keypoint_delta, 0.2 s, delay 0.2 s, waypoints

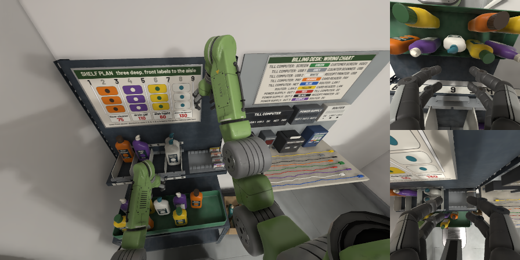R 48 306 537, -10 91 39, 99 6 11, 45, tips 18 -30 147, 18 30 146, -18 30 147, -18 -30 147. L -232 760 361, -2 99 17, -99 0 -14, 53, tips 19 35 146, 18 -34 147, -18 -34 147, -18 34 147. Base. Camera 1692, 0 65 76, 100 0 0

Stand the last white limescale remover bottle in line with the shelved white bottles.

R499500501505501500496500499i500500500m500500500r500500500 L512548489505501497496501495t500500500i500500500m500500500r500500500 B500501500
